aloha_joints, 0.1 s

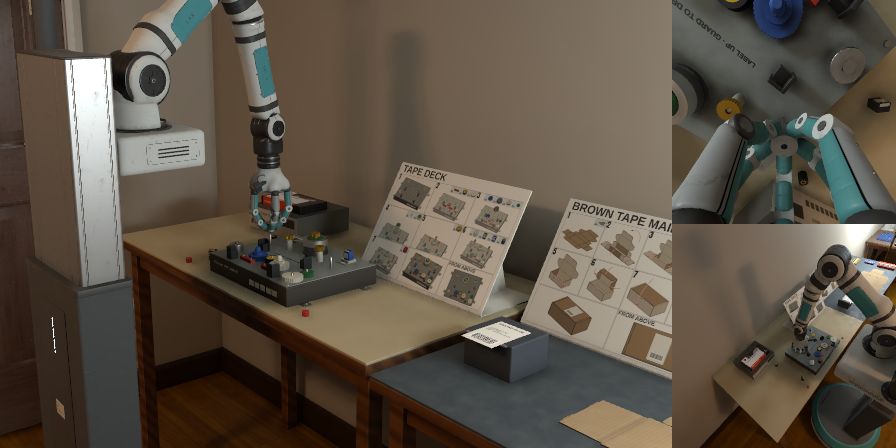R joints -11 42 124 0 13 -64, 451 78 909, 0 0 -100, 25 97 0, 22, tips 0 -17 147, 17 -5 146, 11 16 146, -12 17 146, -18 -5 146. Torso joints 843. Base. Camera -733 -1685 1484, 60 75 -26, 78 -62 0
[-0.196, 0.734, 2.173, -0.002, 0.233, -1.118, 0.14, 0.000, -0.017, 0.147, 0.017, -0.005, 0.146, 0.011, 0.016, 0.146, -0.012, 0.017, 0.146, -0.018, -0.005, 0.146, 0.843, 0.000, 0.000, 0.000]

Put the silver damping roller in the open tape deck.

[-0.193, 0.746, 2.168, -0.002, 0.227, -1.121, 0.05, 0.000, -0.008, 0.141, 0.005, 0.000, 0.139, 0.003, 0.004, 0.139, -0.003, 0.005, 0.139, -0.005, -0.002, 0.139, 0.843, 0.000, 0.000, 0.000]
